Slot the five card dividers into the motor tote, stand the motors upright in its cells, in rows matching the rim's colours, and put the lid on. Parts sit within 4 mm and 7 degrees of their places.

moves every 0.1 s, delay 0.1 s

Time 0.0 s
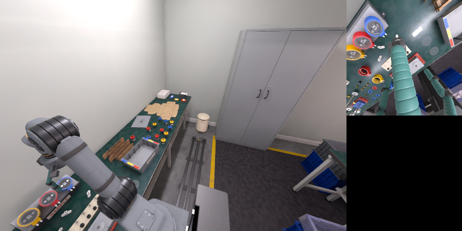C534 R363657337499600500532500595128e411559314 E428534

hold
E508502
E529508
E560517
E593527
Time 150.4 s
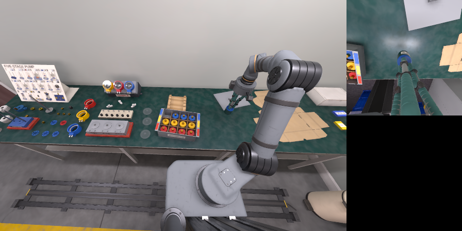C555 R589646374500600500573500569015e580551320 E500554

R444499502
R443499502
R444499502500500500500
R444499502
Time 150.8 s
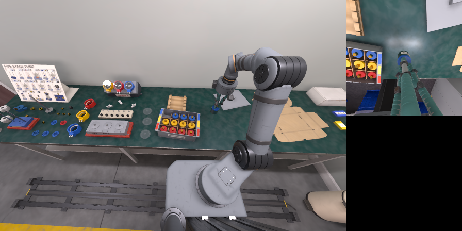C555 R565646375500600500573500569015e568549321 E500554

R444499502
R444499503
R444500503e473505509
R444500502e473507509
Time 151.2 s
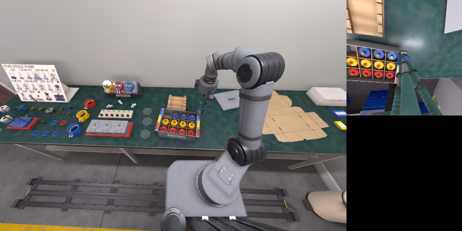C555 R544646376500600500573500569015e559549323 E500554

R444499501
R444499502
R444500503
R445500502
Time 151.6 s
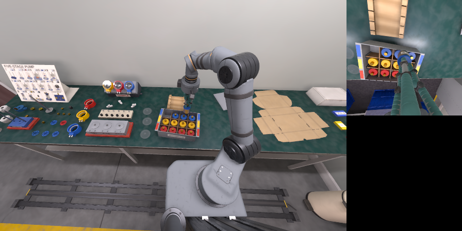C555 R516646377500600500573500569015e543553329 E500554

R446499502
R448500502
R455502502
R465505502
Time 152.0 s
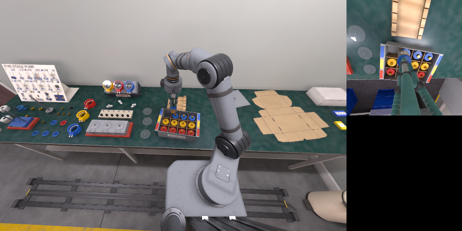C555 R494646378500600500573500569015e528556334 E500554

R478509501
R489511501
R496507500
R499502500500500500500
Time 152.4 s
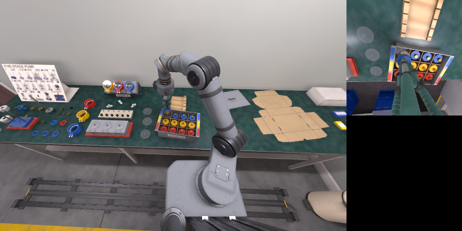C555 R487650379500600500573500569015e523559336 E500554

hold
hold
hold
R500506499
R500515499
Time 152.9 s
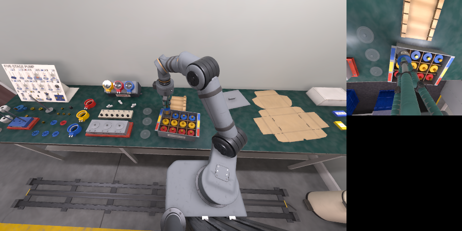C555 R487651379500600500573500569015e523560336 E500554

R500528499
R501536500
R501535500
R500528499e498516505
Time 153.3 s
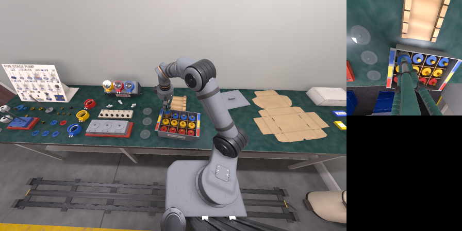C555 R487664379500600500573500569015e521565339 E500554

R500518499
R500511500500500500510
R500505500
hold
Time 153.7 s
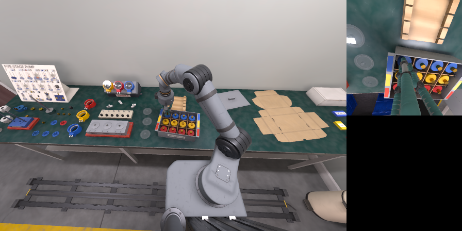C555 R487671379500600500573500569017e520569340 E500554

hold
hold
hold
hold
R500493500
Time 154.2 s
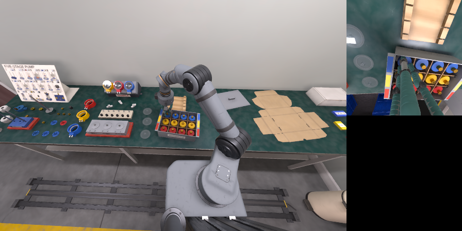C555 R487672379500600500573500569025e520569340 E500554

R502485501
R508475503
R518470506500500500521
R533477511501500499500
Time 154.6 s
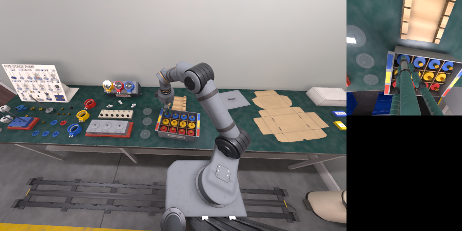C555 R490664379500600500573500569025e524564338 E500554

R546489515502500497500
R552496518502500497500
R553499518502500497500
R553500518502500497500
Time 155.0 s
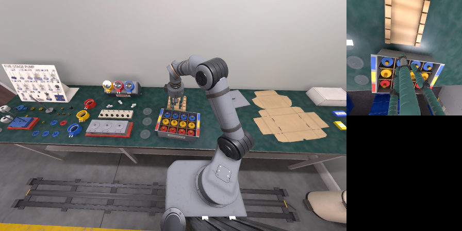C555 R509659386503600503573496569046e536561338 E500554

R553500517502501497500
R553500518502501497500
R553500518502500497500
R552500518502500498500
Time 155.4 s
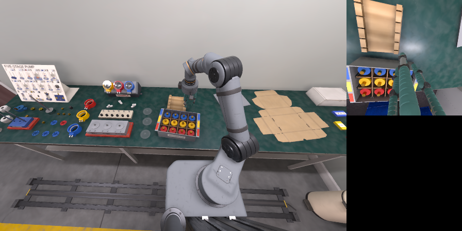C555 R532659393507600506573491568046e547561340 E500554

R553500518502500497500
R554500518502500497500e526506504
R553501518502500497500e526508504
R553500518503500497500
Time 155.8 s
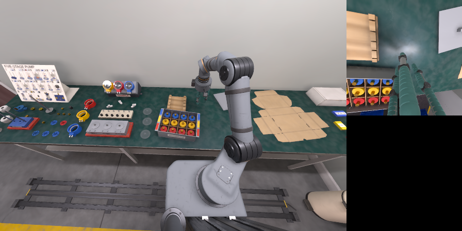C555 R556659401511599508572487568046e558563342 E500554

R553500518503501497500
R553500518502501497500
R552500518502500497500
R552500518503500497500
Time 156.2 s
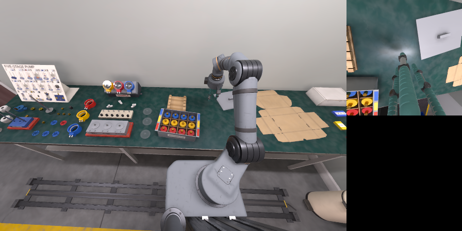C555 R576659407514598511572482567046e566566345 E500554

R553500518503500497500
R554500518503500498500
R553500518503500497500
R551501518503500497500
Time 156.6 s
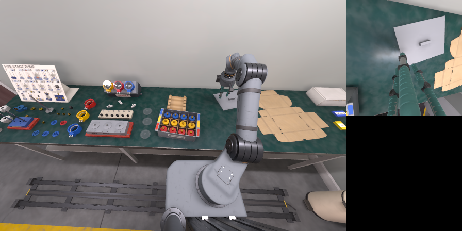C555 R602659416518597514572478566046e579574350 E500554

R548502517503500497500
R541508515502500497500
R533514512502500497500
R522522509
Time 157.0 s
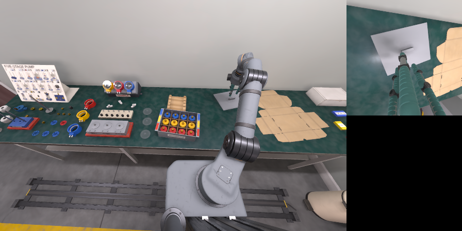C555 R622661422521596516571473566046e587585355 E500554

R514527506
R507525504
R502519502
R500509501
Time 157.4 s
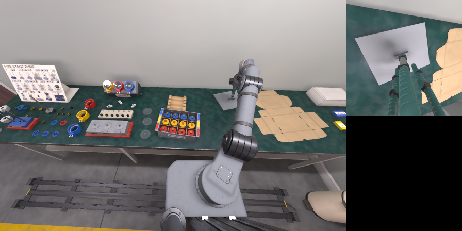C555 R627672424522596517570472565046e589593357 E500554

hold
hold
hold
hold
R501506501
